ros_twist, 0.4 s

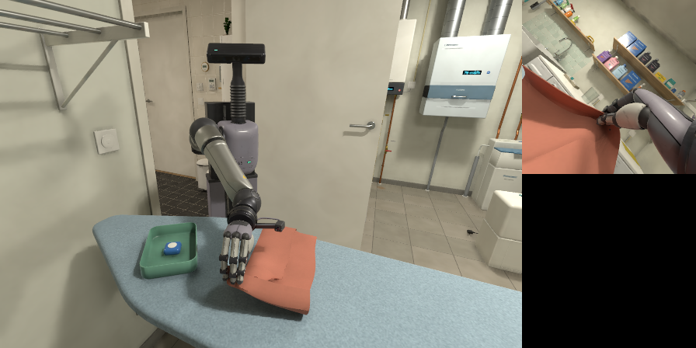R 775 -200 958, 66 -31 -68, 62 -29 73, 0, tips 15 36 106, 17 48 107, 5 43 106, -10 38 102. Camera 1124 -288 1279, -88 33 -33, 34 94 1

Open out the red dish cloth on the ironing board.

twist: {linear: {x: 0.035, y: -0.049, z: -0.035}, angular: {x: -0.03, y: -0.04, z: 0.03}}
gripper: {position: 0.000}
thumb: {thumb_x: 0.000, thumb_y: 0.000, thumb_z: 0.000}
index: {index_x: 0.000, index_y: 0.000, index_z: 0.000}
middle: {middle_x: 0.000, middle_y: 0.000, middle_z: 0.000}
ring: {ring_x: 0.000, ring_y: 0.000, ring_z: 0.000}
